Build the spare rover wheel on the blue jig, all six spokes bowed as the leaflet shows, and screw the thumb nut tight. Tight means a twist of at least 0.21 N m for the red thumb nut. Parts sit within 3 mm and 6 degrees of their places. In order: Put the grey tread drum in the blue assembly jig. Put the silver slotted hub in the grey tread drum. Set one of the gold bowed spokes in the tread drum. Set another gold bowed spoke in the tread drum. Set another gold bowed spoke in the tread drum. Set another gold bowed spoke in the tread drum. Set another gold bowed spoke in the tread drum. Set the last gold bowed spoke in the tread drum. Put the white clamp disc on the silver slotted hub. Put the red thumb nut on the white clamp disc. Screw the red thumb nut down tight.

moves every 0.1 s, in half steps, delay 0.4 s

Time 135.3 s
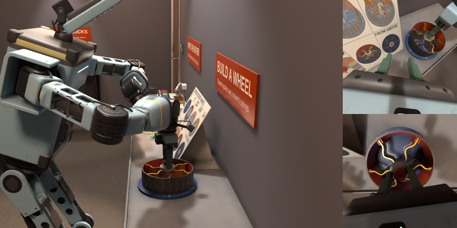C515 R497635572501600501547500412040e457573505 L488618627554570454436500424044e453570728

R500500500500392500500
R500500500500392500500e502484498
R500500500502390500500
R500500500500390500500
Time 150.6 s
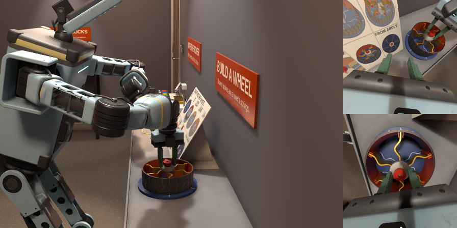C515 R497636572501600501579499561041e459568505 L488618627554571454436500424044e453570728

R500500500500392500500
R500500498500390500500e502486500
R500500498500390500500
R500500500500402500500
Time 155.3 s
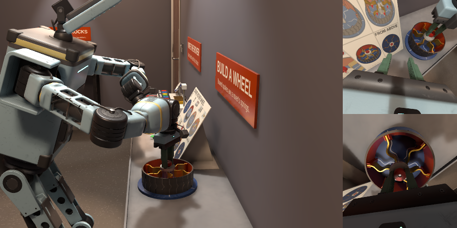C515 R497635572501600501448501415029e456577506 L488618627554571454436500424044e453570728

R500500500500512500500
R500500500500524500500
R500500500500530500500
R500500500500532500500
R500500500500534500500
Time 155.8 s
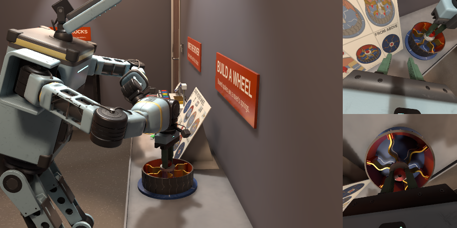C515 R497635572501600500456501410029e456577506 L488618627554571454436500424044e453570728

R500500500500530500500
R500500500500520500500
hold
hold
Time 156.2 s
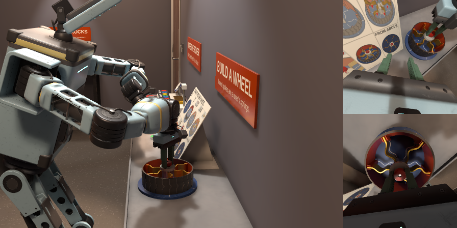C515 R497635572501600501438501421029e456578506 L488618627554571454436500424044e453570728

R500500500500504500515
hold
hold
hold
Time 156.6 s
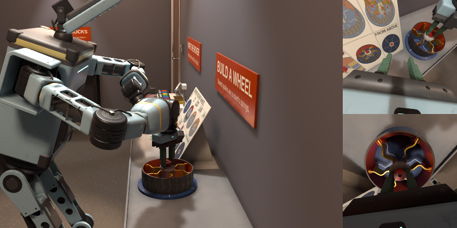C515 R497635572501600501431501428029e456578506 L488618627554571454436500424044e453570728

hold
hold
R500478500
R499456496500500500503
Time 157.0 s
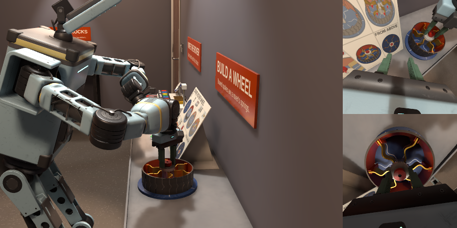C515 R497635572501600501430501429044e456578506 L488618627554571454436500424044e453570728

R499442477497494493500
R495440458492486488503
R493450437487480483500
R492464425486476481504
R493470421484474480500e453468441
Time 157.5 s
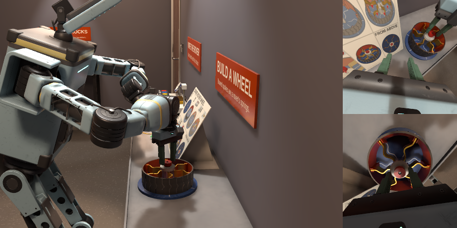C515 R497629572501600500430501429047e456575503 L488618627554571454436500424044e453570728

R493470421484474480503e448468440
R492468423486476479500e441472442
R491472427486476481500
R493474437487480483500
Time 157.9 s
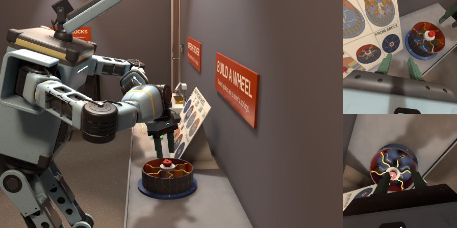C515 R496619557516599493443503418054e448568492 L488618627554571454436500424044e453570728

R494480452491484486503
R497486467494490490500
R498492479497494495500
R500496490498496498500
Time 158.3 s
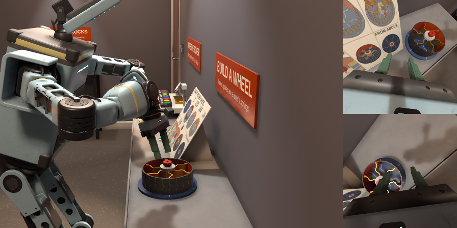C515 R494612540534593487461501408057e435563480 L488618627554570454436500424044e453570728

hold
hold
hold
hold
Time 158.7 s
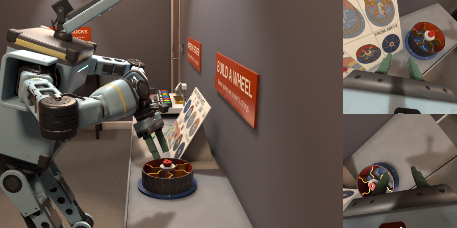C515 R494610534540591486466500406060e430561477 L488618627554571454436500424044e453570728

hold
hold
hold
hold
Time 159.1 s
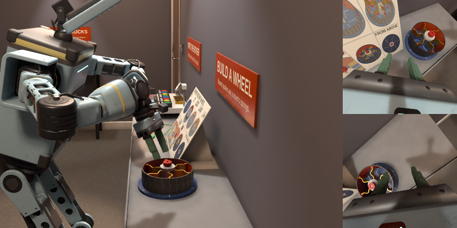C515 R494610534540591486467500406060e430561477 L488618627554571454436500424044e453570728

hold
hold
hold
hold
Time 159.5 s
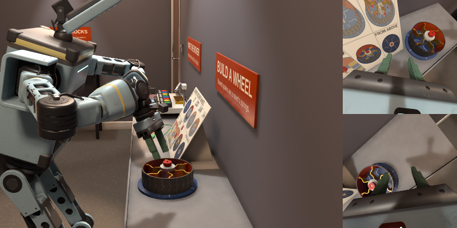C515 R494610534540591486466500406060e430561477 L488618627554571454436500424044e453570728

done
